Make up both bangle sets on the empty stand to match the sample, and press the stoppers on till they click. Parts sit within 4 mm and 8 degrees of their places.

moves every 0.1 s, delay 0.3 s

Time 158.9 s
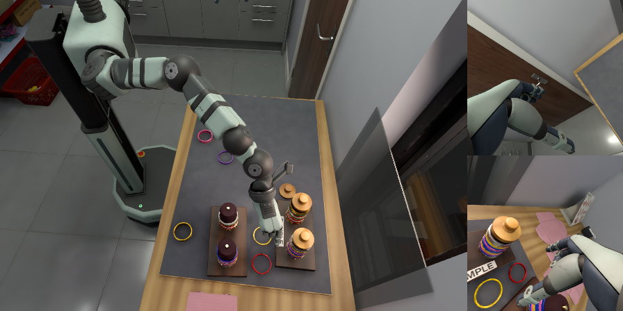C556 R523676311503600501525500403058t512491604i512587605m506536562r491534555e466610388 L497614483500600500402500483081t513510603i518411604m503411605r489410602e419571520

hold
hold
hold
hold
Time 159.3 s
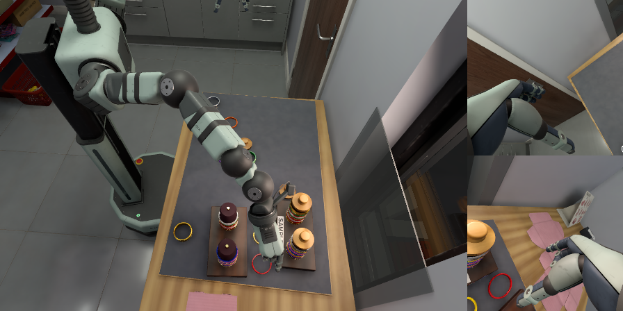C556 R523676299504600501525500403058t512491604i512587605m506536562r491534555e466609376 L497614472500600500401500483081t513510603i518411604m503411605r489410602e418571509

hold
hold
hold
hold
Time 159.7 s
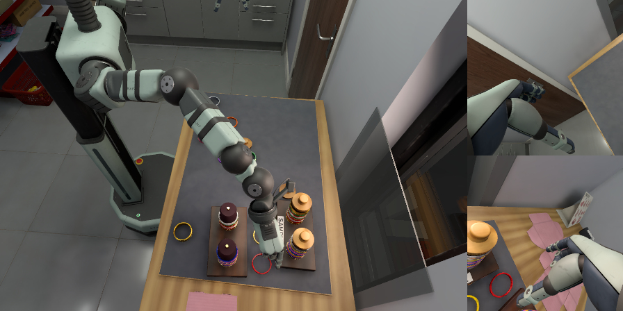C556 R523675301504600500525500403058t512491604i512587605m506536562r491534555e466609376 L497614474500600499401500483081t513510603i518411604m503411605r489410602e419571509

L498500503
Rm500500501
R498500500t500499500i502501500m499501512r500499505
Ri504502500m498510529r499502525
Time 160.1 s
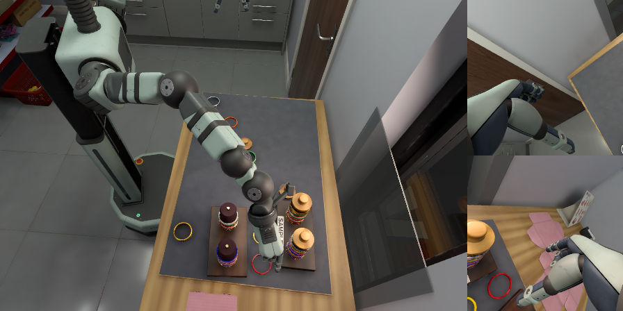C556 R523676299504600501525500403058t512491604i512587605m506536562r491534555e466609376 L497614472500600500401500483081t513510603i518411604m503411605r489410602e419571508

Rt500499500i505502500m498535540r498527544
Rt500499500m499547530r499550540
Rm500542514r499549522
Rm500525502r499530505
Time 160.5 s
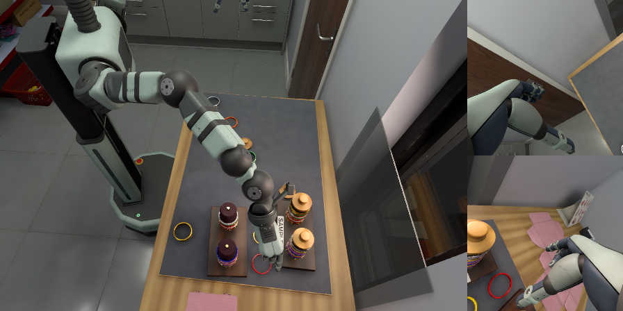C556 R523676300503600501525500403059t512491604i514588604m505537575r491532563e466610375 L497614472500600500401500483081t513510603i518411604m503411605r489410602e418571508

Rr500515498
Rt500503501m500501499r500506498
R498505501i500497501m500497499r500501499
R497516502t500507502m500499500
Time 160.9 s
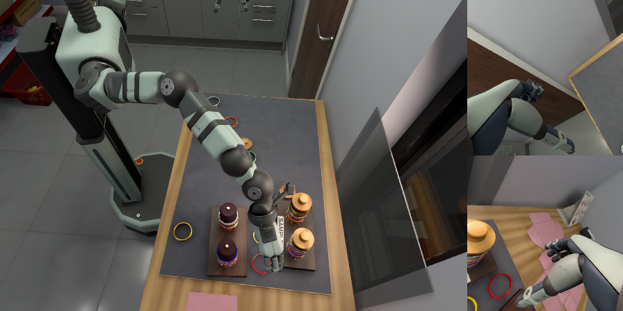C556 R523676300504600501525500403081t512490603i518589604m503586606r490582604e466610376 L497614472500600500401500483081t513510603i518411604m503411605r489410602e419571508

R497531503t500501500i500499500m500499500
R496545503t500502500i500499500m500499500
R496554503t500498499m500499500
R495556503
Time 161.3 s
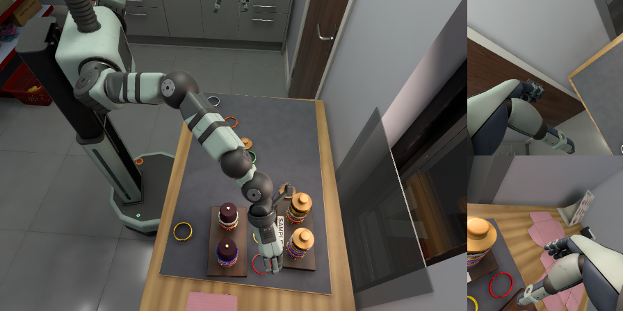C556 R522679300504600501525500403081t512493604i518587605m503586605r490587602e466611376 L497614472500600500401500483081t513510603i518411604m503411605r489410602e418571508

R496547504
R496535503t500499500
R497520502 L498499502
R498507502
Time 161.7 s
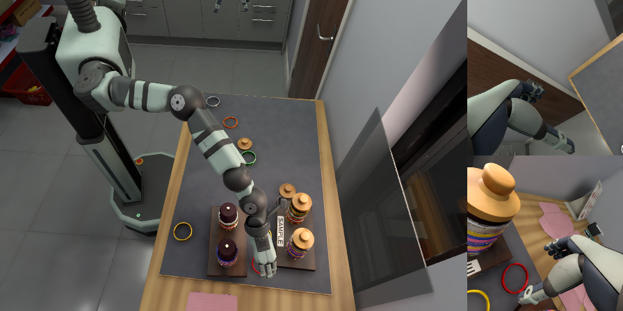C556 R521700301503600501525500403080t512494604i518586605m503586605r490587602e469622375 L497614472500600500401500483081t513510603i518411604m503411605r489410602e419571508

R499500502
hold
Rt500501500i500499500
R499505501t500505500i500495500m500496500r500497500
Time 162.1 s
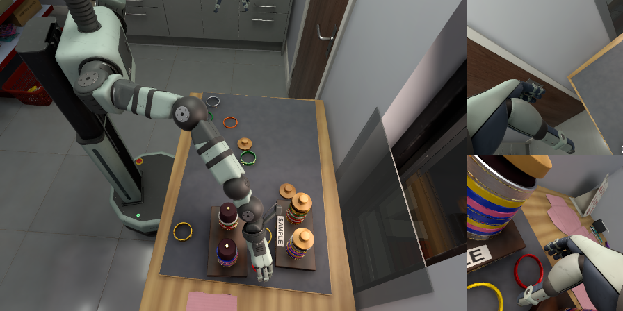C556 R520711301504600501525500403081t512493604i518586605m503586605r490587602e470629374 L497614472500600500401500483081t513510603i518411604m503411605r489410602e418571508

R499514500t500509500i500492500m500493500r500493500
R499516500t500511500i500490500m500490500r500490500
R499511500t500511500i500490500m500489500r500489500
R498504501t500506500i500494500m500490500r500490500
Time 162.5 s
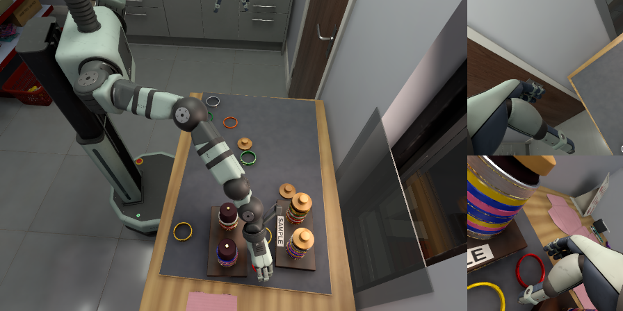C556 R521713301504600501525500403075t513496604i518582605m503584605r490585602e470630374 L497614472500600500401500483081t513510603i518411604m503411605r489410602e419571508

Rt500505500i500495500m500495500r500496500
R498499502t500503500i500499500m500501500r500495500
Rt500509500i500497500m500501500
Rt501513500i500495500m500499500
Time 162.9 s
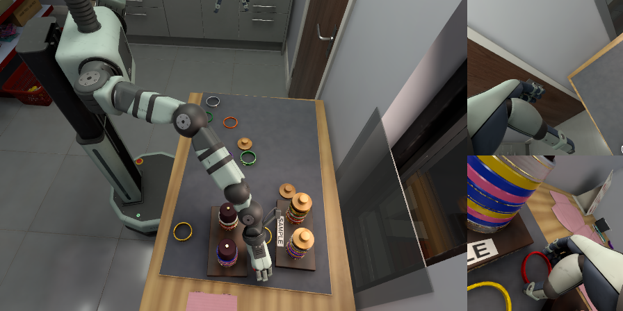C556 R521717301504600501525500403056t513505604i518573605m503573605r490572602e470634373 L497614472500600500401500483081t513510603i518411604m503411605r489410602e419571508

Rt501514499i500493500m500497500
Ri500492500m500496500
Rr500499500
hold
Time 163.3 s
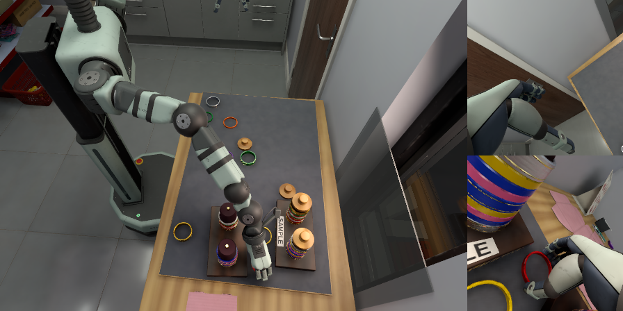C556 R520717301504600501525500403054t512507604i518573605m503574605r490569602e470634373 L497614472500600500401500483081t513510603i518411604m503411605r489410602e419571508

R498493501
R498483502
R495470506e503479511
R490460512
R486453518
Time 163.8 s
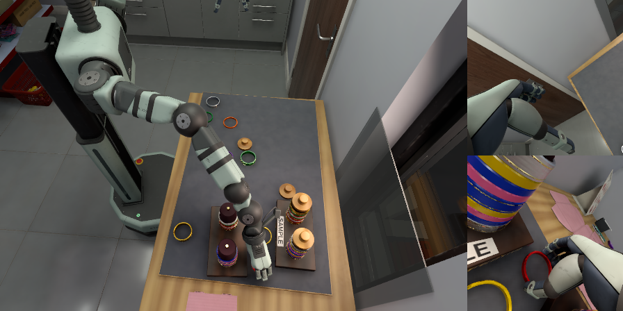C556 R520716301503600501525500403053t513508604i518573605m503574605r490568602e470633373 L497614472500600500401500483081t513510603i518411604m503411605r489410602e419571508

R483452522
R481453524
R480455524500500501500
R477459527
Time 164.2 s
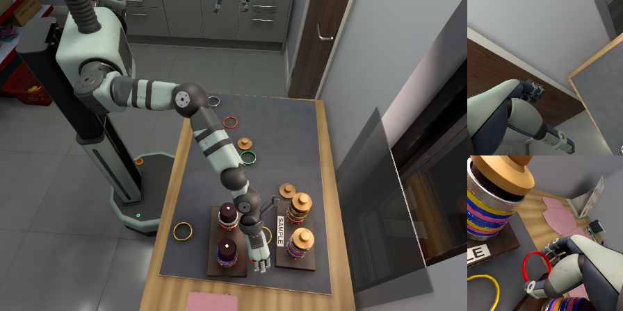C556 R517701305504600501525500403053t513508604i518573605m503574605r490568602e470619381 L497614472500600500401500483081t513510603i518411604m503411605r489410602e418571508

R474468532e489471537
R471478538e490477541
R469490540
R474500533
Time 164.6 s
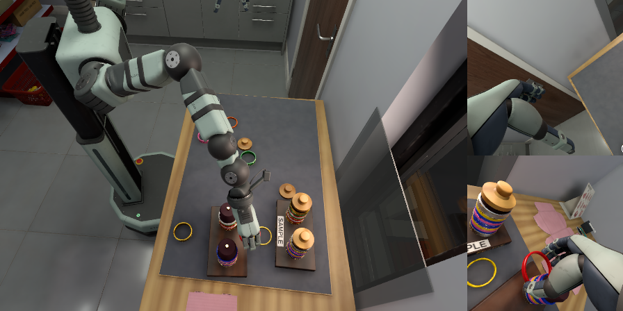C556 R509683315504600501525500403053t513508604i518573605m503574605r490568602e466602394 L497614472500600500401500483081t513510603i518411604m503411605r489410602e418571508

R482509521
R491510510
hold
hold
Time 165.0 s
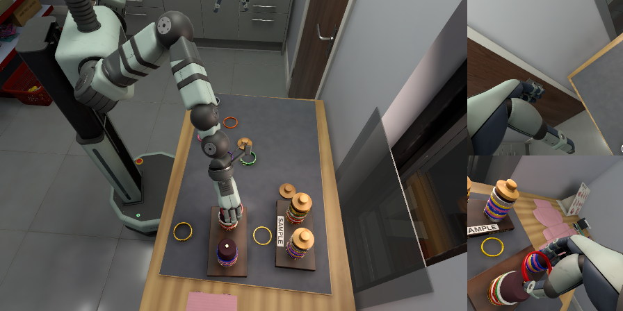C556 R497677331504600500525500403053t513508604i518573605m503574605r490568602e462594410 L497614473500600500401500483081t513510603i518411604m503411605r489410602e419571508

hold
R498499501
R498504502
R498510501499500500500
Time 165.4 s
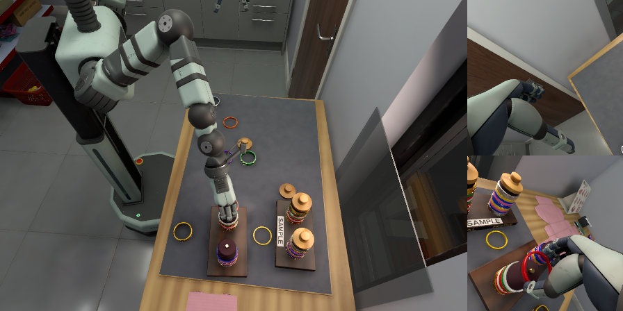C556 R495680333503600501525500403053t513508604i518573605m503574605r490568602e462594412 L497614472500600500401500483081t513510603i518411604m503411605r489410602e419571508

R499515501
R500516501
R499518501
R499519501
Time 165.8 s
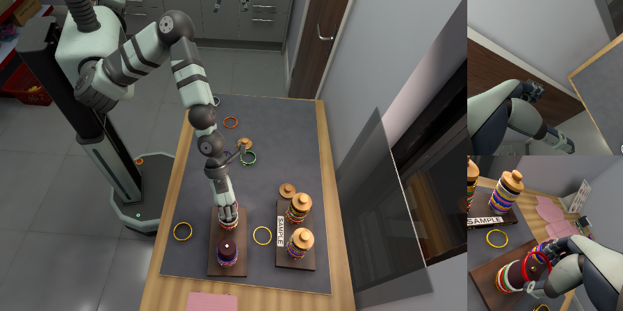C556 R495682333503600500525499403053t513508604i518573605m503574605r490568602e463596412 L497614472500600500401500483081t513510603i518411604m503411605r489410602e419571508

R498519501
R499516501
R499510501
hold
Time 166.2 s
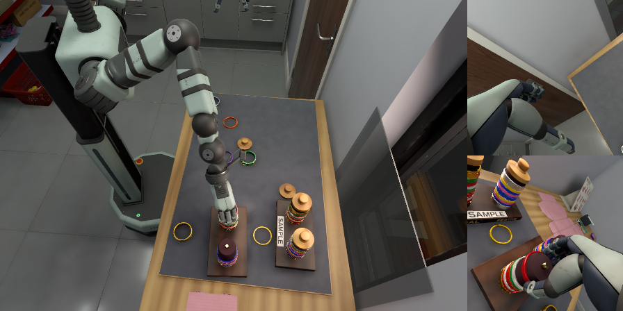C556 R495690333503600500525499403053t513508604i518573605m503574605r490568602e466600410 L497614472500600500401500483081t513510603i518411604m503411605r489410602e419571508

hold
hold
Rt500506500i499496500m501498500
R499500501t501500500i500499500m500499500
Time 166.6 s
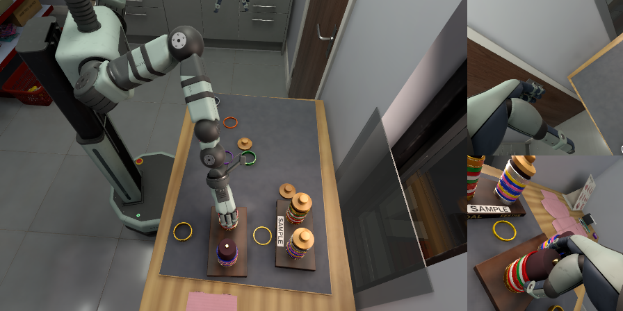C556 R495695333503600500525499403053t513508604i518573605m503574605r490568602e467603409 L497614472500600500401500483081t513510603i518411604m503411605r489410602e419571508

Rt500499500i500501500m500501500r500501500
R499501501
R498500501t500499500i500501500m500502500r500502500
R498497500i500501500m500502500r500502500
R501487499t500495500i500505500m500505500r500506500
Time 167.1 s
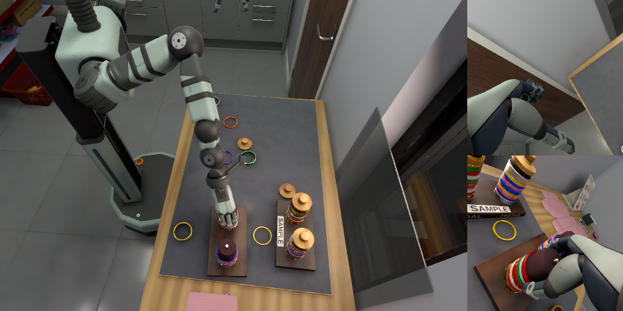C556 R495696333503600500525499403056t513506604i518575605m503574605r490568602e467604409 L497614472500600500401500483081t513510603i518411604m503411605r489410602e419571508

R506476498t500491500i500508500m500508500r500512500
R513463496500501499500t500489500i500510500m500510500r500514500e492486503
R519460494t500491500i500508500m500509500r500512500
R528482490500501500500i499503500m500504500
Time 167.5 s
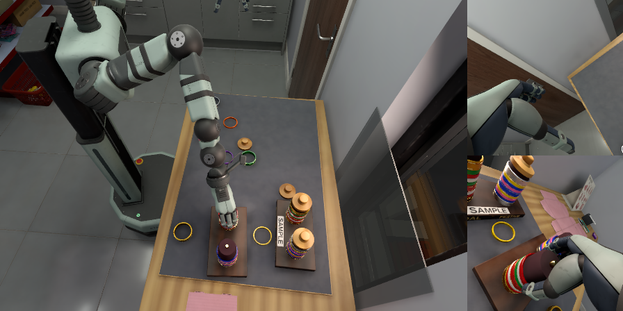C556 R496693333503600500525499403063t513503604i518578605m503578606r490573603e467603409 L497614472500600500401500483081t513510603i518411604m503411605r489410602e419571508

R534512487
R536535486500501500500
R534543487
R529545490500501500500
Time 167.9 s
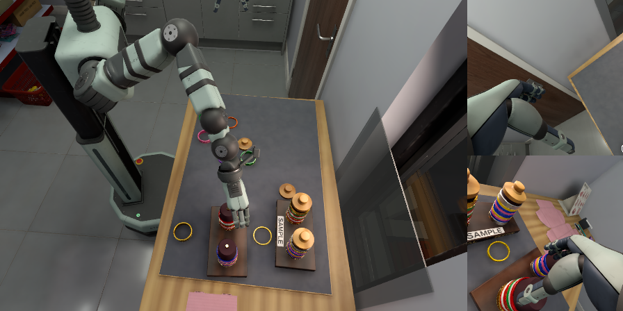C556 R506683329503600500524499403081t513492604i518587605m503587606r490587603e465598408 L497614473500600500401500483081t513510603i518411604m503411605r489410602e419571508

R523543492500501499500
R513536496500501499500
R505527499
R501514500
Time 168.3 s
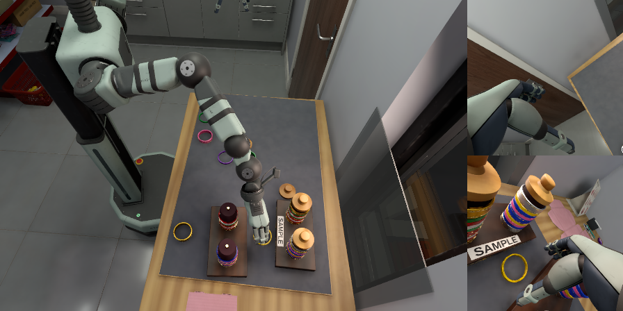C556 R520701324502600500522500402081t513492604i517586605m503587606r490587603e472614398 L497614472500600500401500483081t513510603i518411604m503411605r489410602e419571508

R499504501
hold
hold
R498508500t500503500i500499500
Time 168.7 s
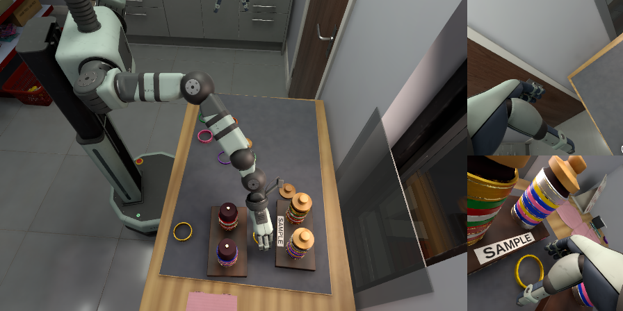C556 R523711323503600500521500402081t513492604i517586605m503587606r490587603e474624393 L497614472500600500401500483081t513510603i518411604m503411605r489410602e418571508

R498517500t500506500i500496500m500496499r500496499
R498516500t500509500i500493500m500492500r500493499
R499508500t499510500i500491500m500490500r500490500
Rt499511500i500490500m500489500r500490500
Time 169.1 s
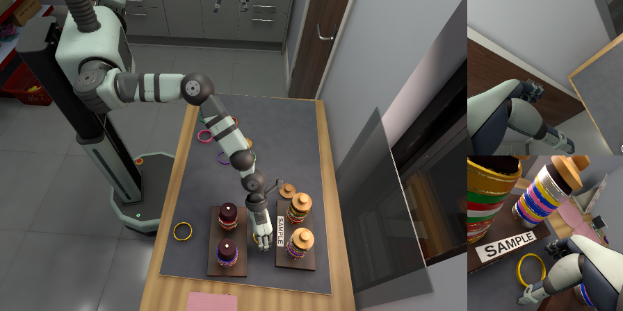C556 R522714323503600500522500402079t513494604i517585605m503587606r490587603e474625393 L497614472500600500401500483081t513510603i518411604m503411605r489410602e419571508

Rt500505500i500490500m500489500r500494500
Rt500505500i500496500m500495500r500495500
Rt500501500i500501500m500495500r500495500
Rt500505500i500499500m501500500r500495500
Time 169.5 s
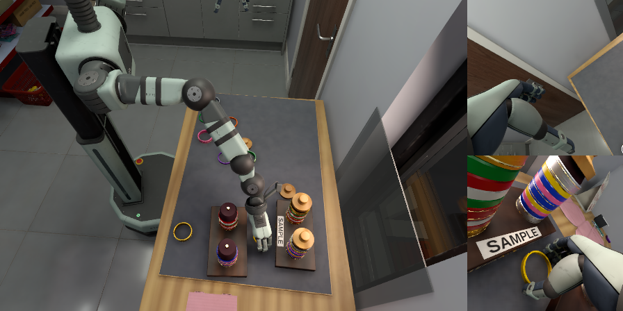C556 R522717322503600500521500402057t512506605i517575605m503576605r490575602e474629391 L497614472500600500401500483081t513510603i518411604m503411605r489410602e419571508

R499498501t500510500i500496500m500499500
R498490501t501514499i500492500m500497500
R498480500
R496466499m500495499e498480505
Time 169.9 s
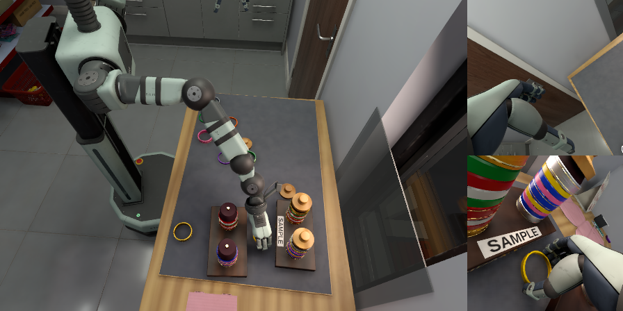C556 R522717323503600500521500402056t513506604i517574605m503573605r490570602e474629392 L497614472500600500401500483081t513510603i518411604m503411605r489410602e419571508

R492457497t500511499e496474506
R487452494
R483453492
R479455489
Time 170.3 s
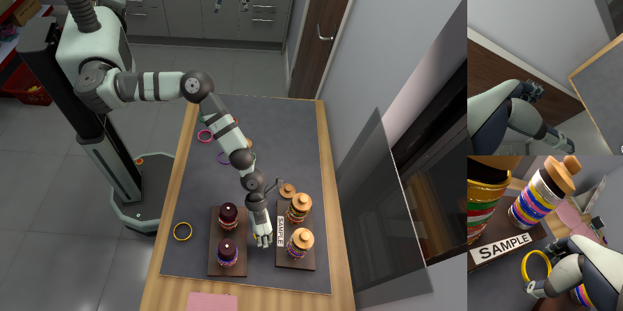C556 R522707322503600500522500402054t513508604i517574605m503574605r490569602e474623393 L497614472500600500401500483081t513510603i518411604m503411605r489410602e419571508

R476458486
R471462483
R466469481
R462481478e491486490
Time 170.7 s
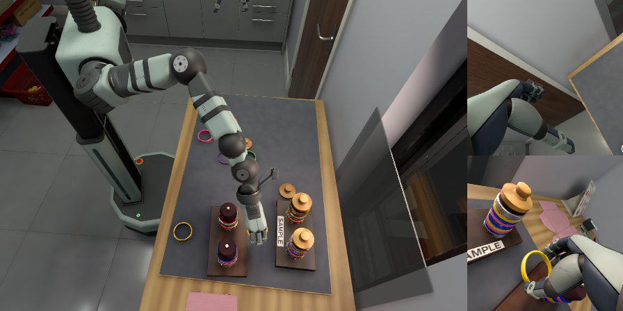C556 R515688318503600500522500402054t512507604i517573605m503573605r490569602e470609394 L497614472500600500401500483081t513510603i518411604m503411605r489410602e418571508

R463493478e495494487
R472503484
R484509491
R493507497
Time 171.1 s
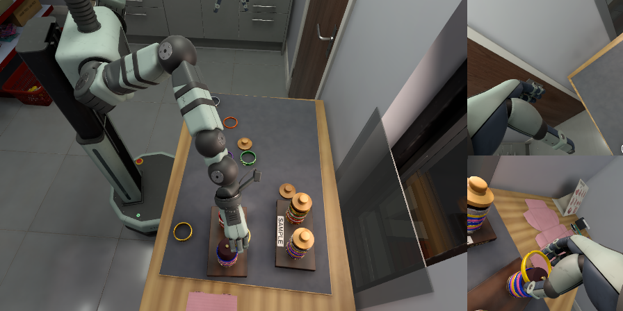C556 R501678309503600501522500402054t512507604i517573605m503573605r490569602e465599392 L497614472500600500401500483081t513510603i518411604m503411605r489410602e419571508

hold
R498499502
hold
R498500501
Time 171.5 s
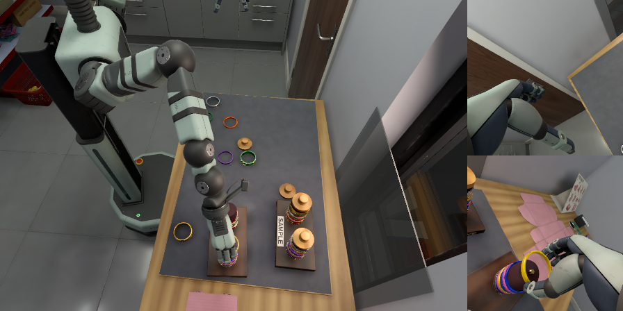C556 R495680305503600501522500402054t512507604i517573605m503573605r490569602e464599388 L497614472500600500401500483081t513510603i518411604m503411605r489410602e419571508

R498506501500500499500
R497513502499500498500
R498518502
R499520501
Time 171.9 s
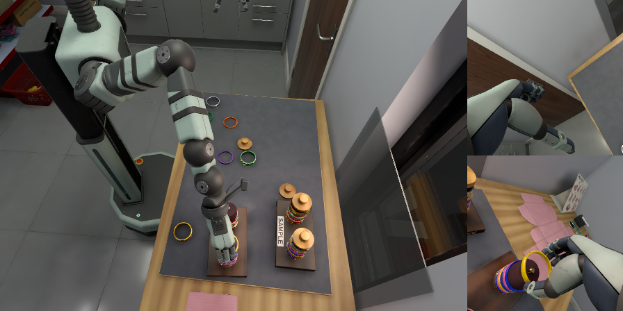C556 R495681305504600500522500402054t512507604i517573605m503573605r490569602e464599388 L497614472500600500401500483081t513510603i518411604m503411605r489410602e419571508

R499520501
R498519501
R499512501
hold
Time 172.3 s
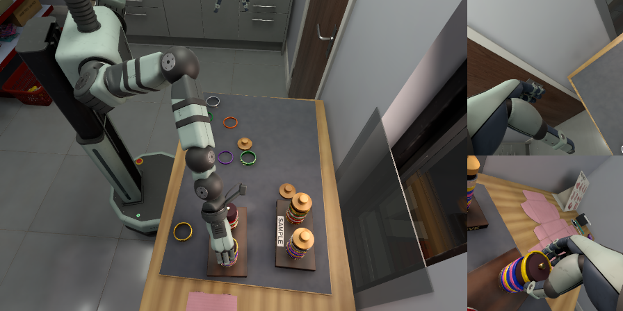C556 R494689305505600500521499402054t512507604i517573605m503573605r490569602e466603387 L497614472500600500401500483081t513510603i518411604m503411605r489410602e419571508

hold
hold
R498499501t500506500i500496500m500498500
R499500501t500501500i500499500m500499500
R499501501t500499500i500501500m500501500r500501500
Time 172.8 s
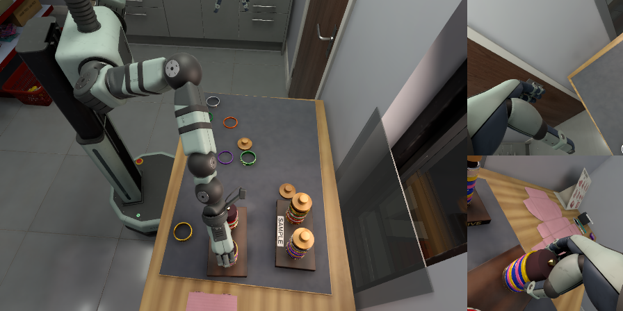C556 R494693305505600500522499402054t512507604i517574605m503573605r490569602e467606386 L497614472500600500401500483081t513510603i518411604m503411605r489410602e419571508

Ri500501500
Rt500499500i500501500m500501500r500502500
R498496501t500499500i500501500m500502500r500502500
R498487500501498500500t500495500i500505500m500505500r500506500
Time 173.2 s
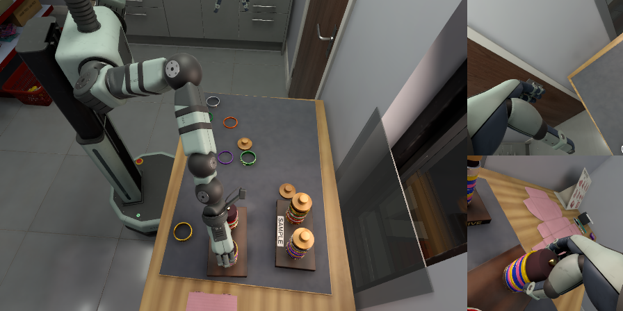C556 R494694305505600500522499402056t512506604i518575605m503574605r490569602e468606386 L497614472500600500401500483081t513510603i518411604m503411605r489410602e419571508

R499475501502495499500t500491500i500508500m500508500r500512500
R499463505504491499500t500489500i500510500m500510500r500513500
R499457512505487499500t500490499i500509499m500509500r500511500e484472501
R498466523507484498500i500504499m500505500r500507500e484475504
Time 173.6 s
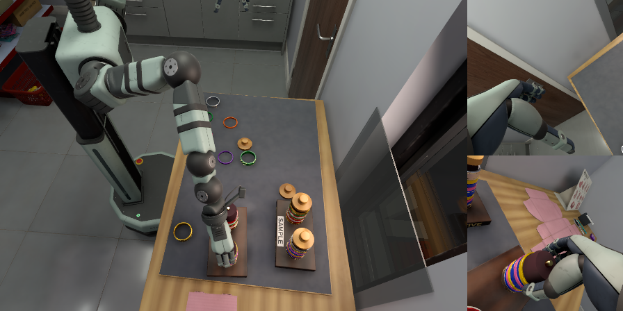C556 R494692305505600500523499403060t512504604i518577605m503577605r490572602e467605386 L497614472500600500401500483081t513510603i518411604m503411605r489410602e419571508

R500480532508482498500
R501493538508482498500
R501498540508482498500
R501501541508482498500
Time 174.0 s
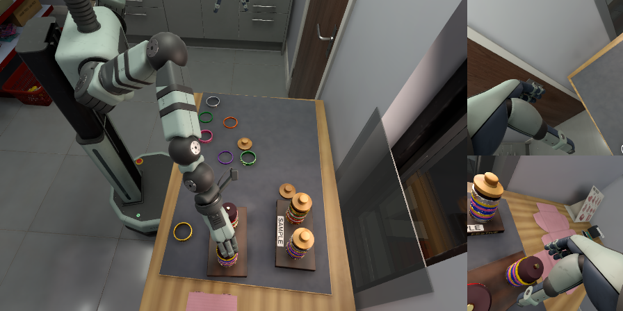C556 R494676312506599511542507410081t512492604i518587605m503587605r490587602e460594387 L497614472500600500401500483081t513510603i518411604m503411605r489410602e419571508

R501501541508482498500
R501501542508482498500
R500501543508482498500
R499502542508482498500
